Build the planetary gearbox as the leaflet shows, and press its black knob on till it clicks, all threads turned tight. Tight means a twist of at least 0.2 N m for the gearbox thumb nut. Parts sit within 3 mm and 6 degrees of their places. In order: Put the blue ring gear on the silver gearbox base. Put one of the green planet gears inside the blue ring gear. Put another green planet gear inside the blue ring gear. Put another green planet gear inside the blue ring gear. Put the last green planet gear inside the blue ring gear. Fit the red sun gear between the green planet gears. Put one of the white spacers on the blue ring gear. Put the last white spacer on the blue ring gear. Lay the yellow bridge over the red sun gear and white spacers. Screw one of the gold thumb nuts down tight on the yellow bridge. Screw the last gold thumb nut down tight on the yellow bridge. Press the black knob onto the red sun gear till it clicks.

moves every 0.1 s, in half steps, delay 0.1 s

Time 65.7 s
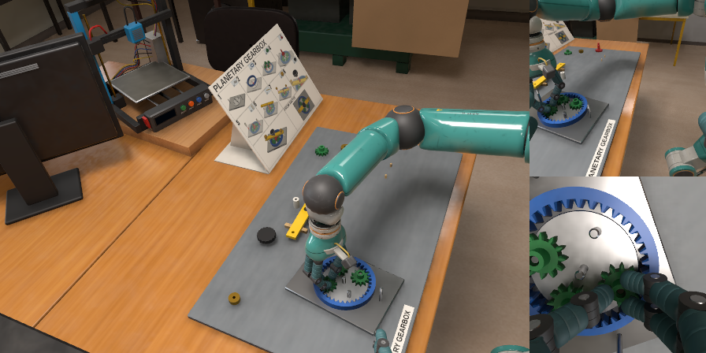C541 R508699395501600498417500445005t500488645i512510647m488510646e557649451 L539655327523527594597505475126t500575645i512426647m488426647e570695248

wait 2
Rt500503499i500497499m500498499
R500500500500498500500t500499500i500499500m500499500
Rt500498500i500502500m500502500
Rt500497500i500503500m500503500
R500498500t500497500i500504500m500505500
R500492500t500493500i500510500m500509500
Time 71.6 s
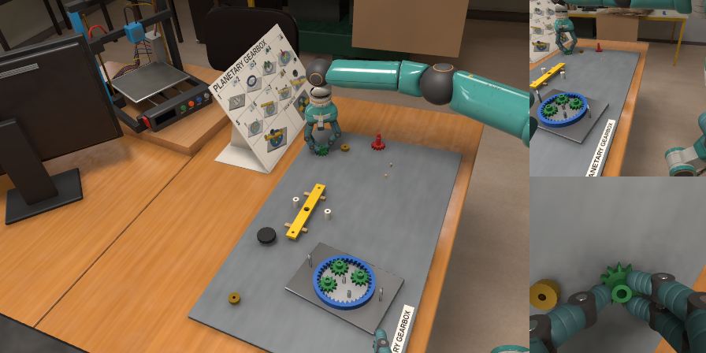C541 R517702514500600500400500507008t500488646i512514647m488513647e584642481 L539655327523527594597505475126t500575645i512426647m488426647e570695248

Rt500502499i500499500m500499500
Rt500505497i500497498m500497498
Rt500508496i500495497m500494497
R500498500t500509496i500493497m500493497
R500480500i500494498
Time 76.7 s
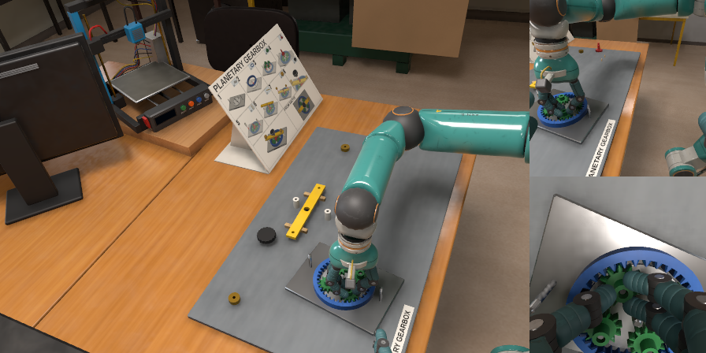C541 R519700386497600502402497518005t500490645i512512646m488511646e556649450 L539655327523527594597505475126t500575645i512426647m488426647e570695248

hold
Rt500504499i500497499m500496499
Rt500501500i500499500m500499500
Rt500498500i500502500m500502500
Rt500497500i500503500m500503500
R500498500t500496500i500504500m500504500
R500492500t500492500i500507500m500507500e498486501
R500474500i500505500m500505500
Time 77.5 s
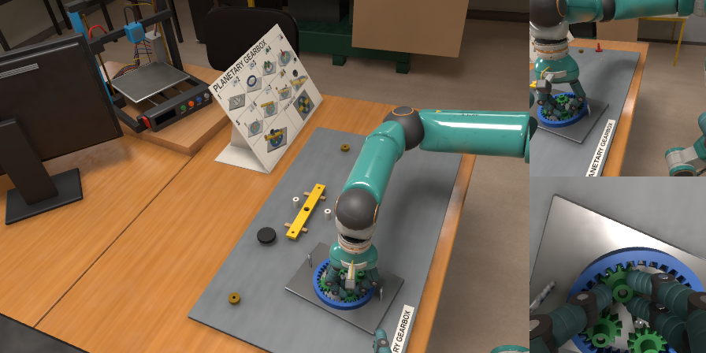C541 R519699386497600502402497518014t500485646i512517646m488516647e556648450 L539655327523527594597505475126t500575645i512426647m488426647e570695248

R501456504i500502500
R507444525
R516442554502500501500
R528458581505502505500
R533482599510504508500
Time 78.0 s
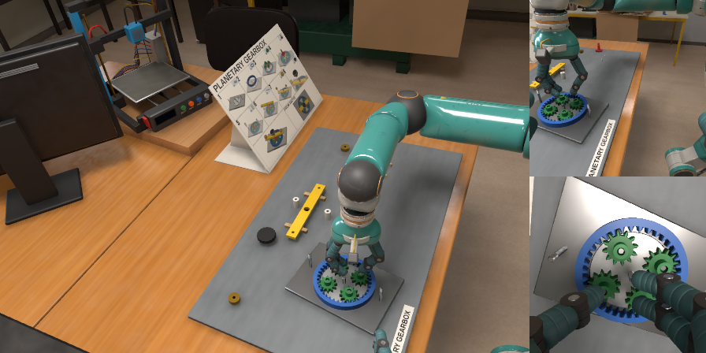C541 R522686397495600504402495518022t500480646i512519646m488519647e561640459 L539655327523527594597505475126t500575645i512426647m488426647e570695248

R537498606510504508500
R535500607510504506500
R535500607510504506500
R535500607510502506500e584474566
R535500607510502506500e591466560
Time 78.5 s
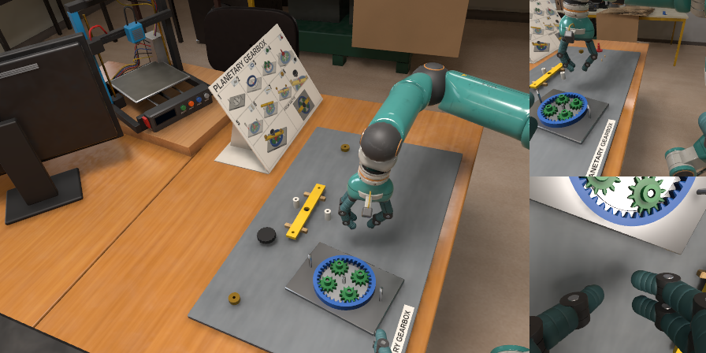C541 R532686426489599513403486521022t500480646i512519646m488519647e581636479 L539655327523527594597505475126t500575645i512426647m488426647e570696248

R537500606509504504500
R537500606508504506500
R535502609508504506500
R535500609510504506500
R535500607510502506500
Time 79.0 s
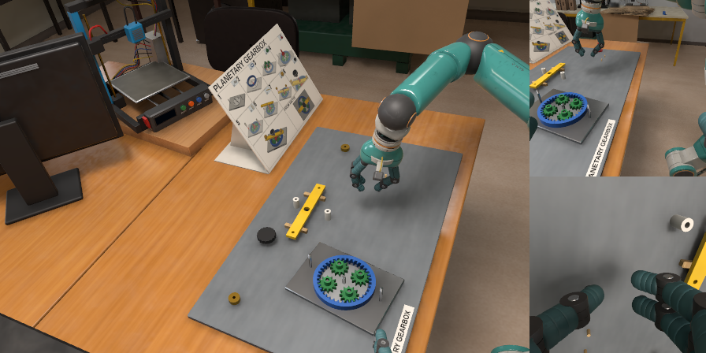C541 R541686452485597520405480523022t500480646i512519646m488519647e602629489 L539655327523527594597505475126t500575645i512426647m488426647e570695248

R534500605510502506500
R535500607510504506500
R535500609508504506500
R535500609508504506500
R537502606510504508500
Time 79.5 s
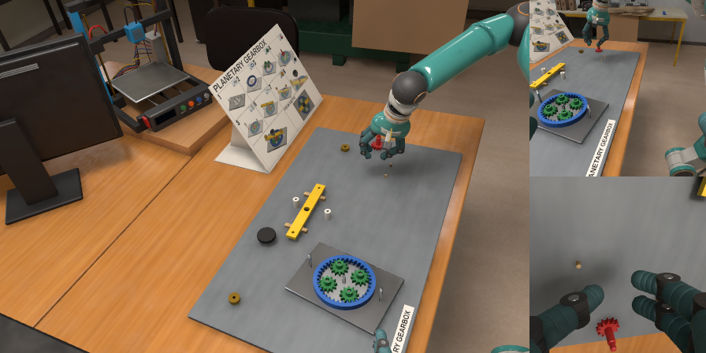C541 R550686481480594528407473524022t500480646i512519646m488519647e628615490 L539655327523527594597505475126t500575645i512426647m488426647e570695248

R536506604510504508500e555466481
R532512597507502504500
R527516586
R522516565
R513512540
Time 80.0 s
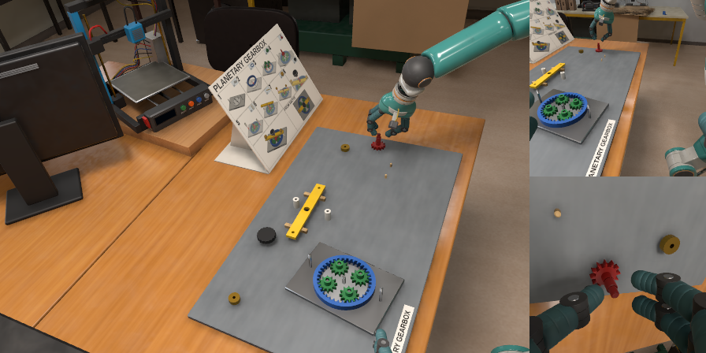C541 R559689507477591534408468524022t500480646i512519646m488519647e641606486 L539655327523527594597505475126t500575645i512426647m488426647e570695248

R505508519
R502504506
hold
hold
R499500502495500497500
R497502505490500492500
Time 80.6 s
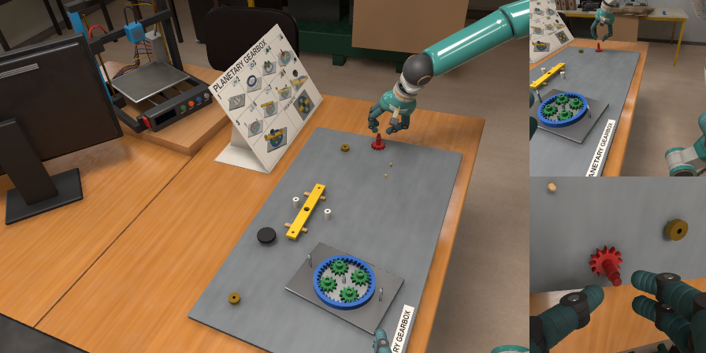C541 R560690510477591534408468524022t500480646i512519646m488519647e641606486 L539655327523527594597505475126t500575645i512426647m488426647e570695248

R496506509484500488500
R497508511479500485500
R497508511475500484500
R497508511473500483500
R496510509474500482500
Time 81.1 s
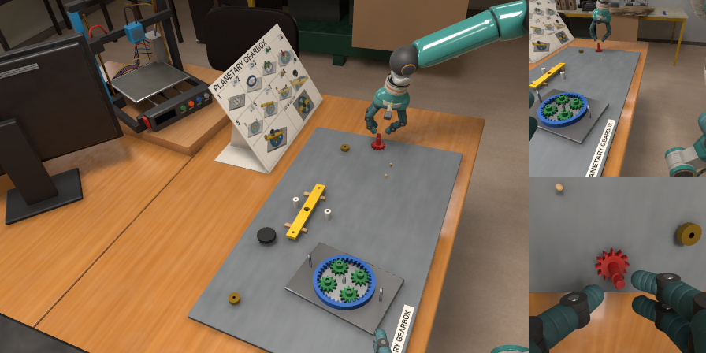C541 R560691512489598517405485528022t500480646i512519646m488519647e634612489 L539655327523527594597505475126t500575645i512426647m488426647e570695248

R496510507477500485500
R496512507483500490500
R498514507490500492500
R500520506
R501524504
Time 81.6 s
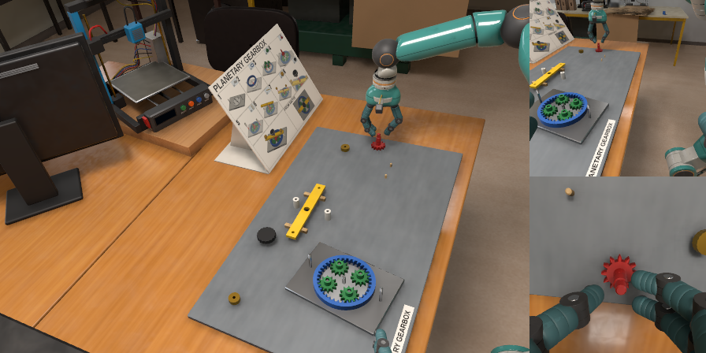C541 R559695514500600500404500529022t500480646i512519646m488519647e627618491 L539655327523527594597505475126t500575645i512426647m488426647e570695248

R501526502
R498524501500500500500
R498514501
hold
R502500499
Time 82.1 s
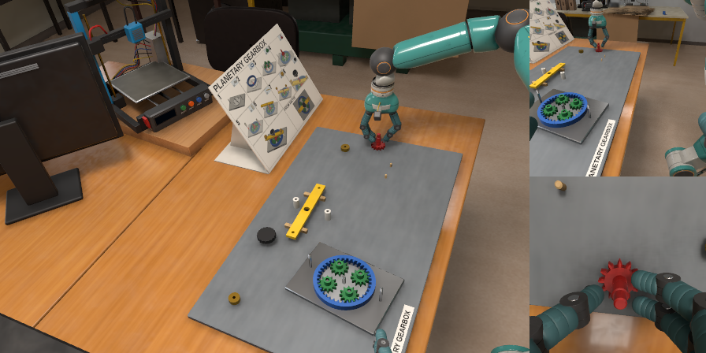C541 R559700514500600500404500529022t500480646i512519646m488519647e626619491 L539655327523527594597505475126t500575645i512426647m488426647e570695248

hold
Rt500505500i500496500m500495500
Rt500506500
Ri500495500m500495500
Rt500506500i500495500m500494500
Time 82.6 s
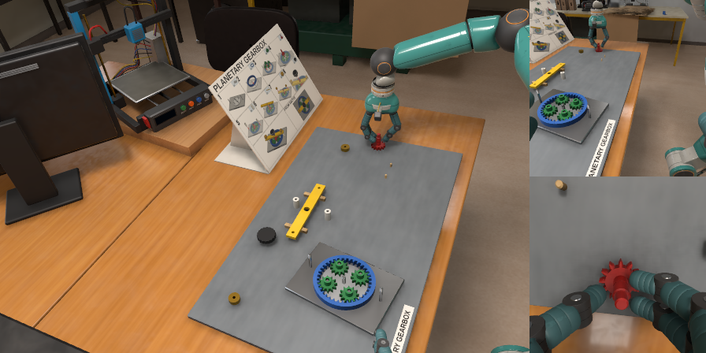C541 R559700514500600500404500529014t500484646i512516646m488515647e626619491 L539655327523527594597505475126t500575645i512426647m488426647e570695248

Rt500506500i500495500m500495500
Rt500506500i500495500m500494500
Rt500501500i500495500m500494500
Rt500503499i500499500m500498499
Rt500506497i500497498m500496498
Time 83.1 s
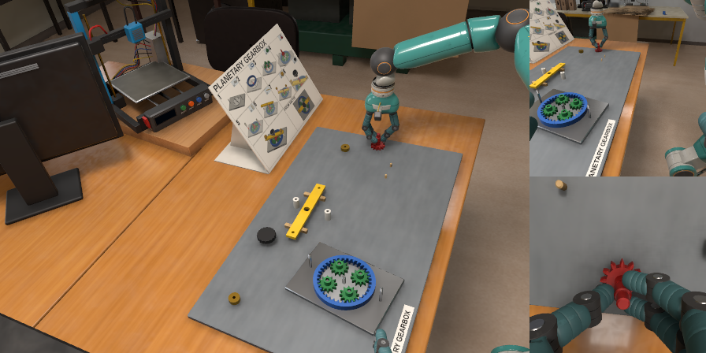C541 R559700514500600500404500529005t500489646i512511647m488511648e626619491 L539655327523527594597505475126t500575645i512426647m488426647e570695248

Rt500510495i500495497m500495497
R500498500t500510495i500494497m500494497
R500480500m500493497
R499458498i500493498
R495436491t500508497
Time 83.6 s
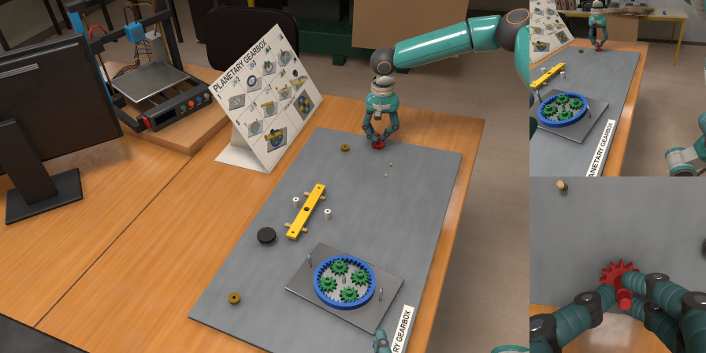C541 R559697514500600500404500529003t500491645i512511646m488510647e627618491 L539655327523527594597505475126t500575645i512426647m488426647e570695248

R492424477
R482436449
R472460420500502500500
R466482404
R465494400
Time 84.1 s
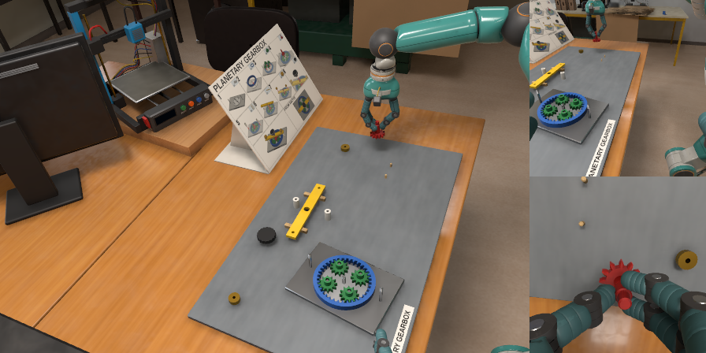C541 R554682501500600501405500530003t500491645i512511647m488510647e627616490 L539655327523527594597505475126t500575645i512426647m488426647e570695248

R465500400
R464500398498502501500
R464500398
R464500398e441522497
R464500398
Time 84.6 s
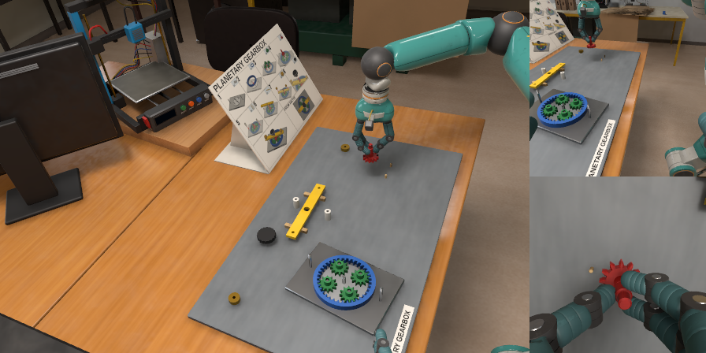C541 R545682474500600500405500531003t500491645i512511647m488510647e615622491 L539655327523527594597505475126t500575645i512426647m488426647e570695248

R464500398
R467502399498502501500
R465500400
R464500398
R464500398
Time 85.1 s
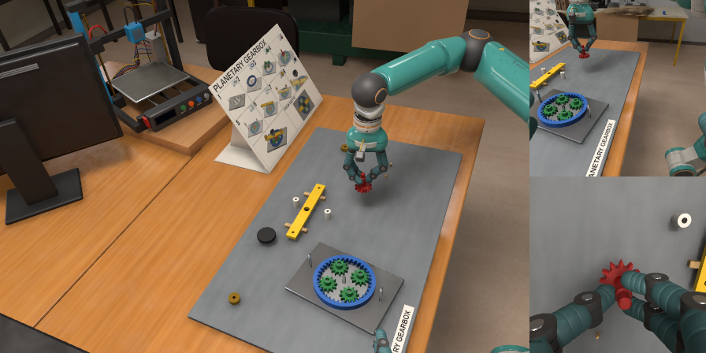C541 R535682447499600500405500532003t500491645i512511647m488510647e595630486 L539655327523527594597505475126t500575645i512426647m488426647e570695248

R466500397499502498500e414516457
R467500399
R465500400
R464500398
R464500398499502502500
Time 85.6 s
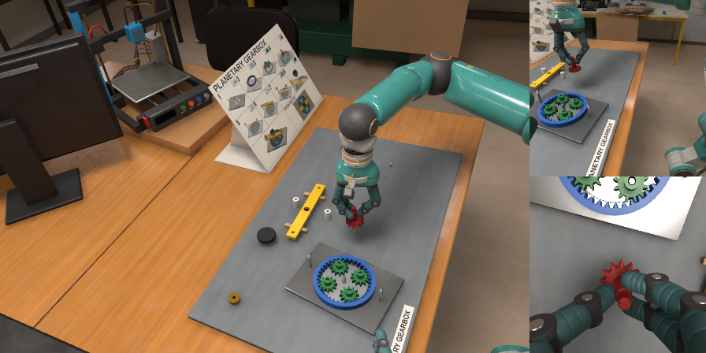C541 R526682419501600500405500533003t500491645i512511647m488510647e572634472 L539655327523527594597505475126t500575645i512426647m488426647e570695248

R467504401
R470516413
R474526428500500500500e455510442
R484532457
R495530483
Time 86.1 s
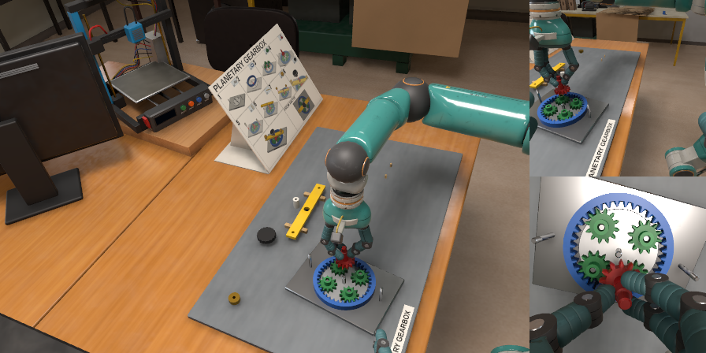C541 R517686396500600500406500533003t500491645i512511647m488510647e559637457 L539655327523527594597505475126t500575645i512426647m488426647e570695248

R501520498
R501506502
hold
hold
R500500500
R502502499501498502500
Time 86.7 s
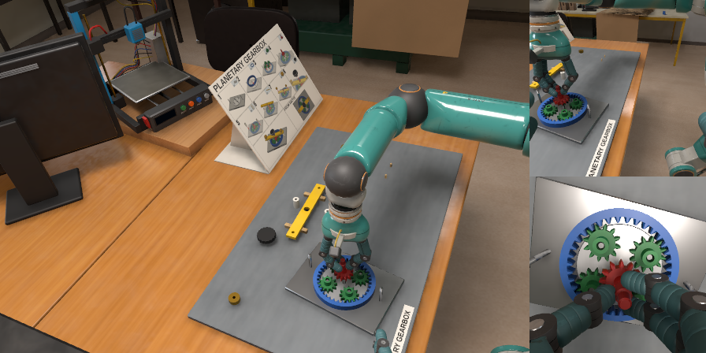C541 R517690395500600500406500533003t500491645i512511647m488510647e559639457 L539655327523527594597505475126t500575645i512426647m488426647e570695248

R502506499502496506500
R502508499502496508500
R503508497502498508500
R502508499
R502510499i500493496
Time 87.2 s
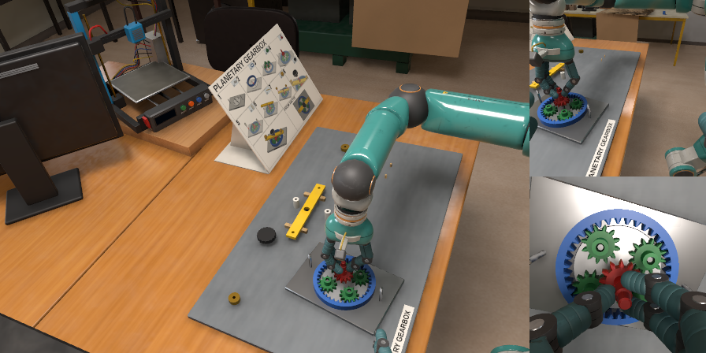C541 R518691395494600501405494531003t500491645i512511647m488510647e560639458 L539655327523527594597505475126t500575645i512426647m488426647e570695248

R500512500
R500512500500498500500
R500510500
R500510500
R500512500
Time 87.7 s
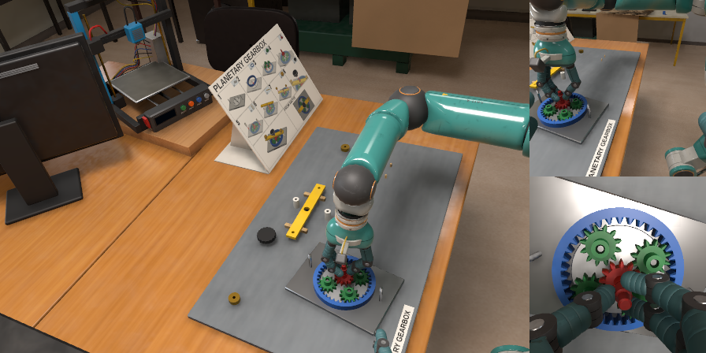C541 R518694395494600502405494530002t500491645i512511646m488510647e560641458 L539655327523527594597505475126t500575645i512426647m488426647e570695248

R500512500
R499510498
R500510500
hold
hold
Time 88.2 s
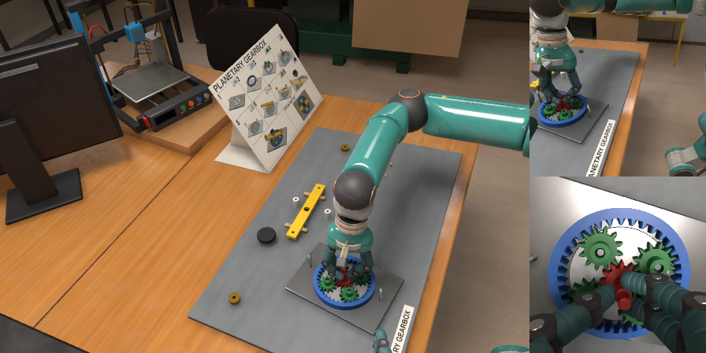C541 R518697395494600501405494530002t500491645i512510646m488510647e560643458 L539655327523527594597505475126t500575645i512426647m488426647e570695248

hold
Rt500504499i500497499m500496499
Rt500501500i500499500m500499500
Rt500498500i500502500m500502500
Rt500497500i500503500m500503500
R500498500t500496500i500504500m500504500
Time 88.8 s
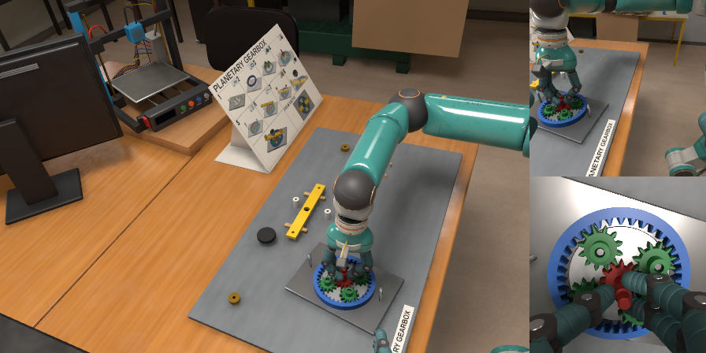C541 R518697395494600501405494530005t500489646i512512646m488511647e560643458 L539655327523527594597505475126t500575645i512426647m488426647e570695248

R500492500t500491500i500509500m500508500
R500476500t500491500i500509501m500508500
R499462502i500505501
R493456520499504502500m500503500
R488458540497514505500i500499500
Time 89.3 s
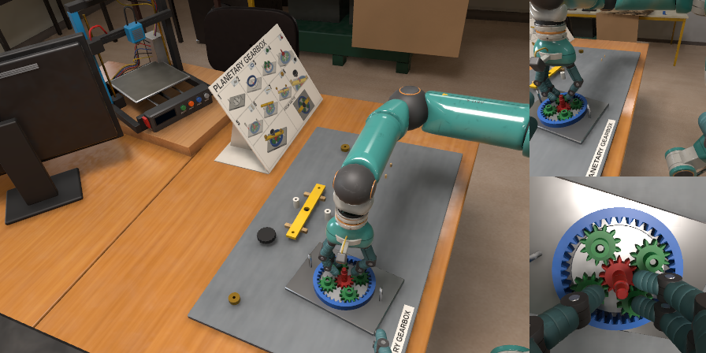C541 R518691396494600501405494531024t500479646i512521647m488520647e561639459 L539655327523527594597505475126t500575645i512426647m488426647e570695248

R485472552494536510500
R484486556492554515500e537488546
R481496567489564520500
R478500579489566520500
R475502585489564520500
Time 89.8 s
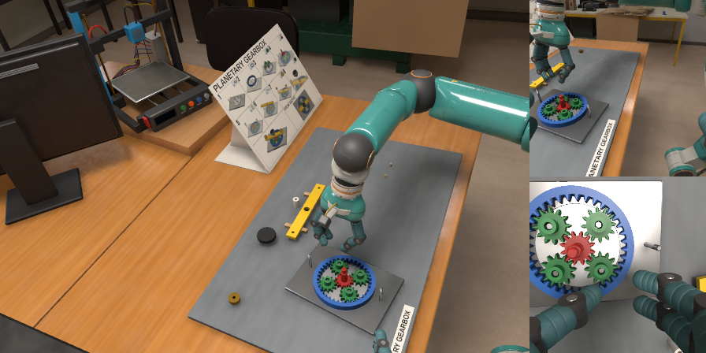C541 R513686411481598499427487567024t500479646i512520647m488520647e571637471 L539655327523527594597505475126t500575645i512426647m488426647e570696248

R475500585489564520500
R475500583489564520500
R475502583489564520500
R476502579489564520500e535496524
R478502572491564519500e527496517
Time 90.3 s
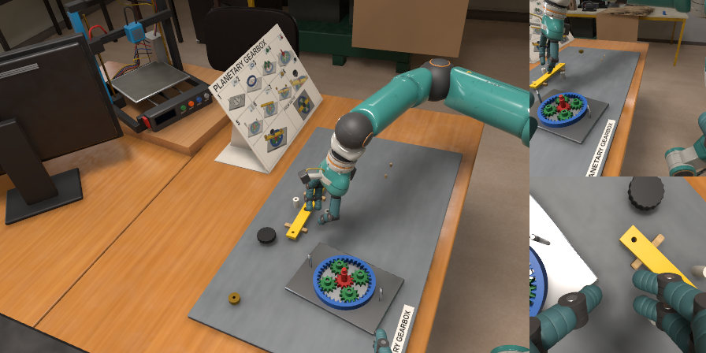C541 R506686432466594504475486596024t500479646i512520647m488520647e581637479 L539655327523527594597505475126t500575645i512426647m488426647e570696248

R481506567492556517500e520500511
R480514563493544512500
R480522565496526507500
R480528563
R484524550
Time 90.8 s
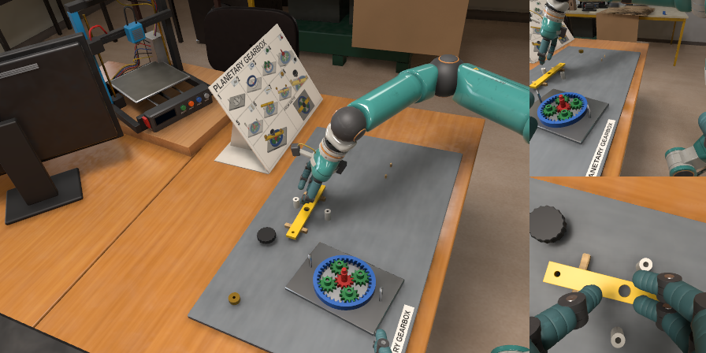C541 R500689452459590515521493598024t500479646i512520647m488520647e588639483 L539655327523527594597505475126t500575645i512426647m488426647e570695248

R490520532
R496510516
hold
R500500500
hold
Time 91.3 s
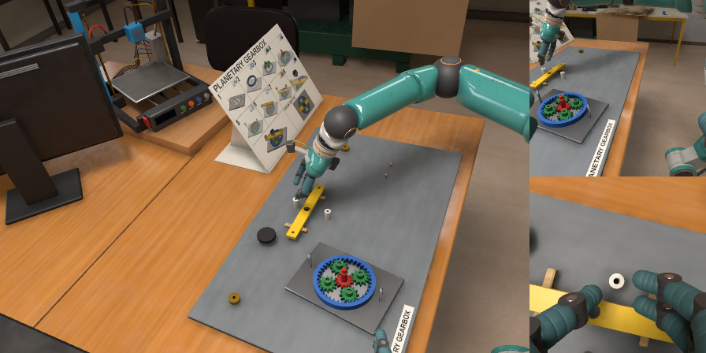C541 R498693459458590515520493598024t500479646i512520647m488520647e589640484 L539655327523527594597505475126t500575645i512426647m488426647e570695248

hold
R498502499498500494500
R494506500494500487500
R490510503492500477500
R488510503490500472500
R488512503489500468500
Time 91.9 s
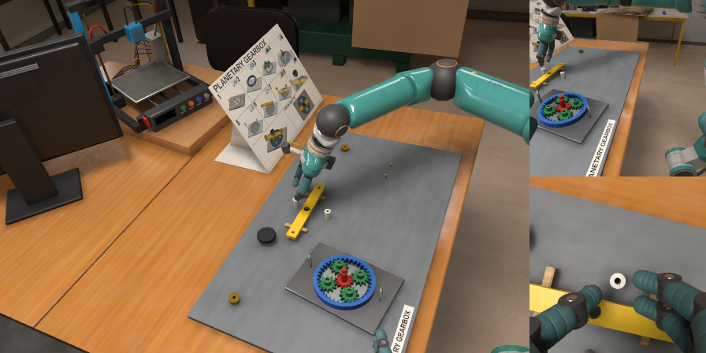C541 R497694459470595511520495598024t500479646i512520647m488520647e582641480 L539655327523527594597505475126t500575645i512426647m488426647e570695248

R488514503487500466500
R490514501487500468500
R492512500491498473500
R494512502495498481500
R494516502497500488500
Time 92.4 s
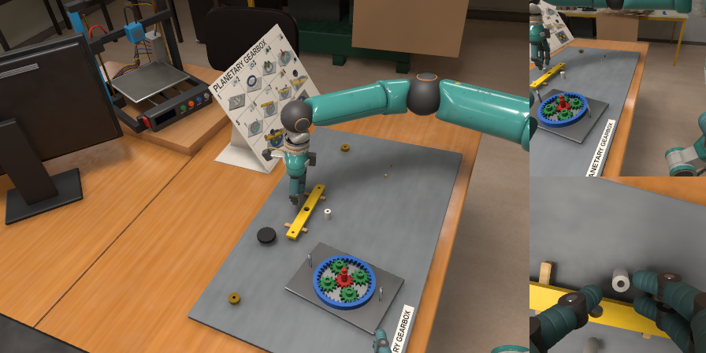C541 R495698459496600501518500598024t500479646i512520647m488520647e570643470 L539655327523527594597505475126t500575645i512426647m488426647e570695248

R496520501
R498522501
R500516500
R500506500
hold
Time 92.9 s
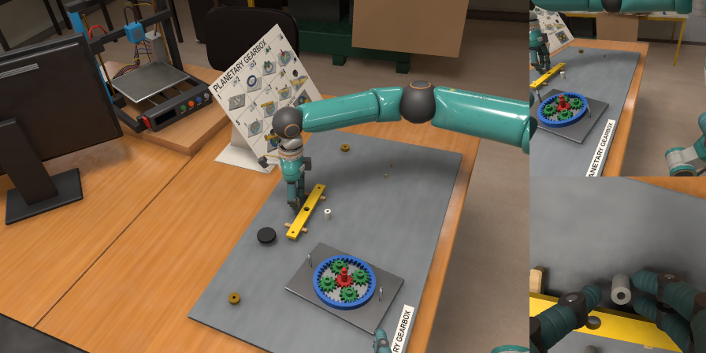C541 R494702459500600500519500598024t500479646i512520647m488520647e569645468 L539655327523527594597505475126t500575645i512426647m488426647e570695248

hold
Rt500506500i500495500m500494500
hold
Rt500506500i500495500
Rt500506500i500495500m500494500
Rt500506500i500495500m500494500
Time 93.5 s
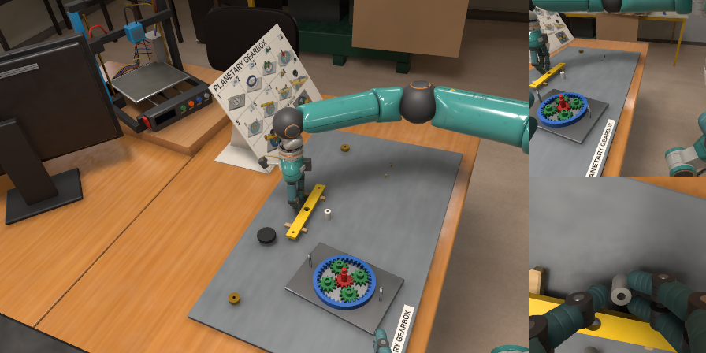C541 R494702459500600500519500598012t500485646i512515647m488514647e569644468 L539655327523527594597505475126t500575645i512426647m488426647e570695248

Rt500506500i500495500m500494500
Rt500503500i500494500m500494500
Rt500503499i500498499m500497499
Rt500506497i500496498m500495497
Rt500510495i500495497m500494496
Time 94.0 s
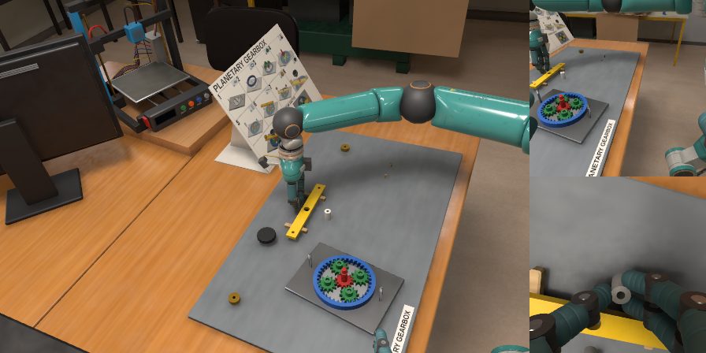C541 R494702459500600500519500598006t500488646i512511647m488510647e569644468 L539655327523527594597505475126t500575645i512426647m488426647e570695248

R500490500t500510495i500493497m500493496
R500470500m500493497e499478502
R500444494
R501424481
R504428453500498500500
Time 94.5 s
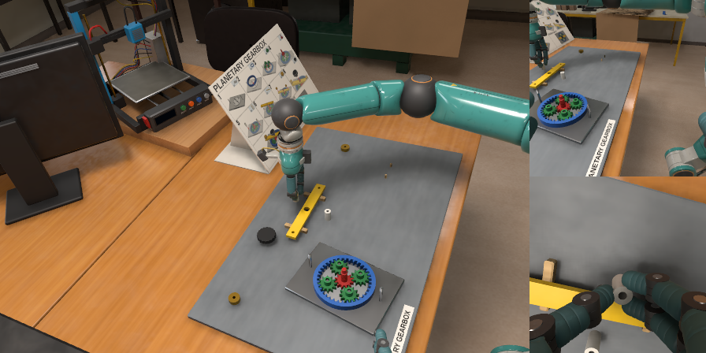C541 R495692457500600500519500598004t500490645i512511647m488510647e568639468 L539655327523527594597505475126t500575645i512426647m488426647e570695248

R508454421499494498500
R510478398499490498500
R512494389500490500500
R512500389500492500500e478504473
R512502391500492500500e472500466
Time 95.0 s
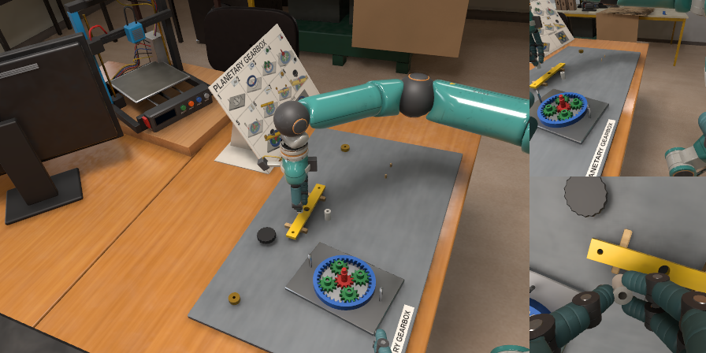C541 R497685432500600501512499599004t500490645i512511647m488510647e564638463 L539655327523527594597505475126t500575645i512426647m488426647e570695248

R511502394498492501500e472502464
R511504402498492499500e474504464
R508502423499494498500
R506500447500496500500
R504500468
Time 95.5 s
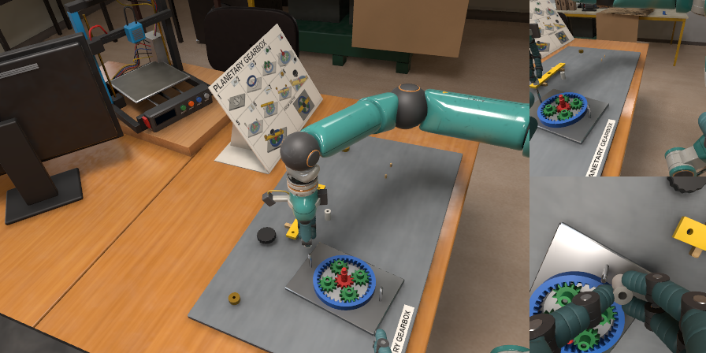C541 R500686409500600500505500600004t500490645i512511647m488510647e558638454 L539655327523527594597505475126t500575645i512426647m488426647e570695248

hold
hold
hold
hold
R500502500
R499506498504500501500
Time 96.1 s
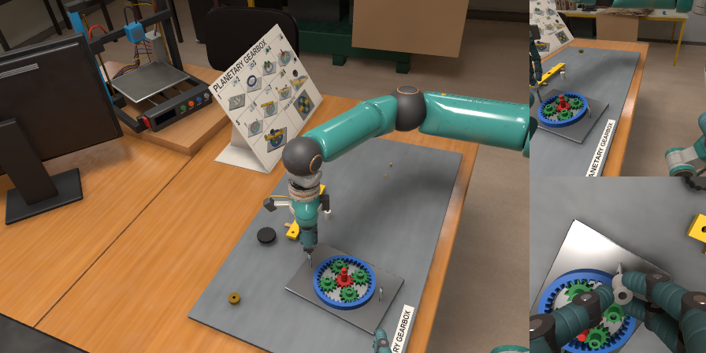C541 R500686407500600500505500600004t500490645i512511647m488510647e557638454 L539655327523527594597505475126t500575645i512426647m488426647e570695248

R501510496509500504500
R500510494509500504500
R499510498
R500510500
R501512502
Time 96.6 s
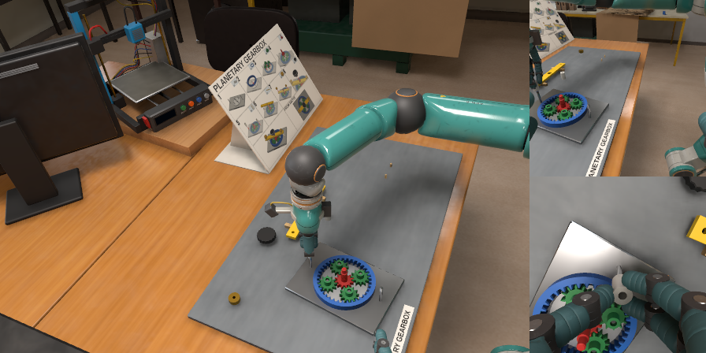C541 R500688407498600505505495600004t500490645i512511647m488510647e556639453 L539655327523527594597505475126t500575645i512426647m488426647e570696248

R500512500
R500510500
R500510500
R500510500
R500510500
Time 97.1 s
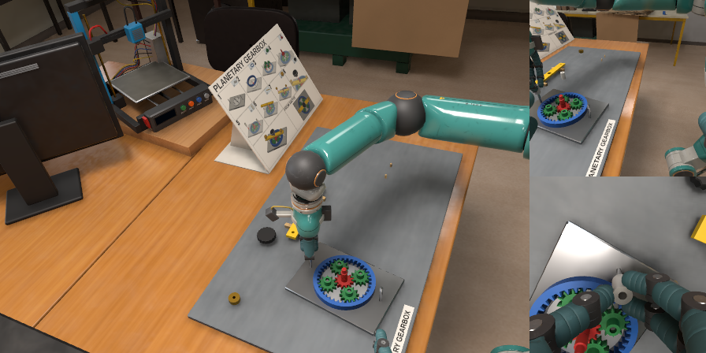C541 R500691407498600505505495600004t500490645i512511647m488510647e557641453 L539655327523527594597505475126t500575645i512426647m488426647e570696248

R500510500
R500512500
R500512500
R500510500t500508497i500492497
R500510500
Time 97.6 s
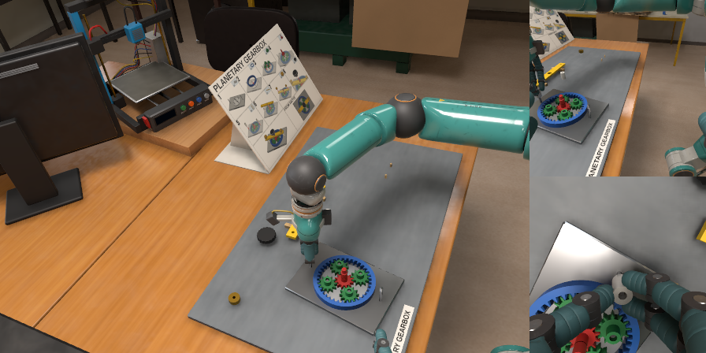C541 R500694407498600505505495600004t500490645i512511647m488510647e557642453 L539655327523527594597505475126t500575645i512426647m488426647e570696248

R500510500
R500510500
R500510500
R500512500
R500512500
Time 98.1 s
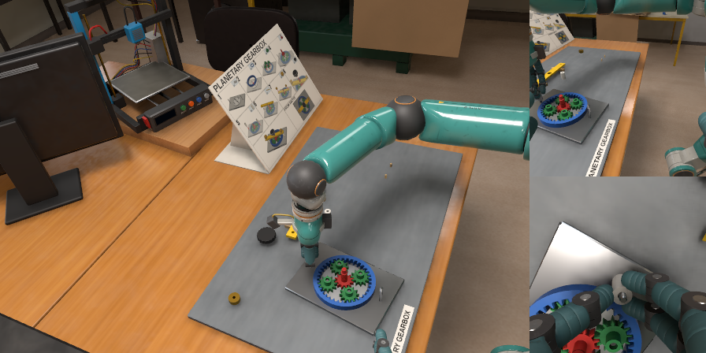C541 R500697407498600505505495600004t500489645i512511647m488510646e557644453 L539655327523527594597505475126t500575645i512426647m488426647e570696248

R500510500
R500510500
R500510500
R500508500
hold
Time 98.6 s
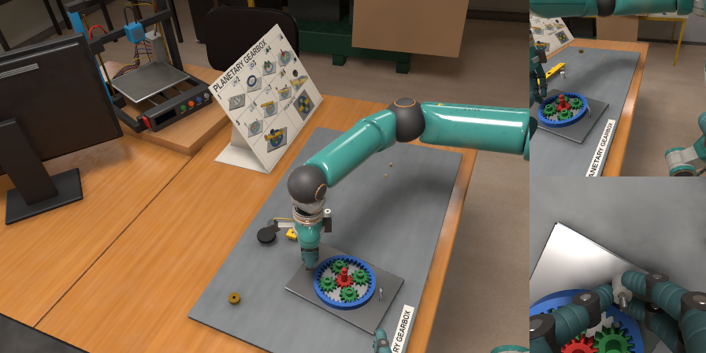C541 R500700407498600505505495600004t500489645i512511647m488510646e557645453 L539655327523527594597505475126t500575645i512426647m488426647e570695248

hold
Rt500506498i500495498m500495499
R500502500500498500500t500502499i500498499m500499499
Rt500499500i500501500m500501500
Rt500498500i500502500m500502500
R500498500t500496500i500503500m500503500
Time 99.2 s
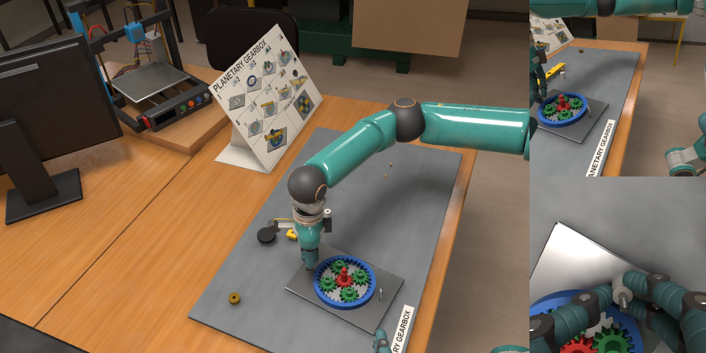C541 R500700407498600505505495600007t500488646i512513647m488512647e557645453 L539655327523527594597505475126t500575645i512426647m488426647e570696248

R500494500t500495500i500504500m500504500
R499478498t500491500i500509500m500509500
R502462501t500493500i500506500m500506500
R508446514501498502500
R512440528502492501500e513464524
